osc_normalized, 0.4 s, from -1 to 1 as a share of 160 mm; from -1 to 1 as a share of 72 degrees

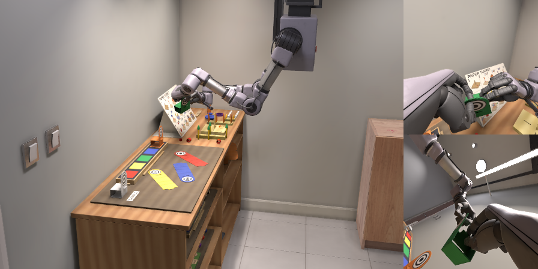R 584 8 224, 54 78 -31, -14 45 88, 0, tips 15 42 124, 21 54 125, 5 51 125, -12 43 56, -28 40 51. L 572 69 251, -8 -62 -78, -91 36 -20, 0, tips 15 -39 108, 21 -51 109, 5 -45 63, -12 -42 56, -28 -40 52. Base. Camera -26 2465 853, 20 -93 -31, -98 -21 0

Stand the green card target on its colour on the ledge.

[-0.023, 0.005, -0.023, -0.024, -0.027, 0.011, 1.00, 0.000, 0.000, 0.000, 0.000, 0.000, 0.000, 0.000, 0.000, 0.000, 0.000, 0.000, 0.000, 0.000, 0.000, 0.000, 0.005, -0.006, 0.004, 0.014, 0.025, -0.009, 1.00, 0.000, 0.000, 0.000, 0.000, 0.000, 0.000, 0.000, 0.000, 0.000, 0.000, 0.000, 0.000, 0.000, 0.000, 0.000, 0.000, 0.000, 0.000]
